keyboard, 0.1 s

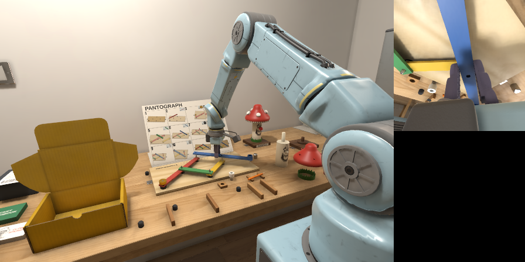R 70 341 771, 0 100 0, 35 0 94, 21. Base. Camera 403, -1 29 96, 100 5 0

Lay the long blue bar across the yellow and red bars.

> d1 f2 x21
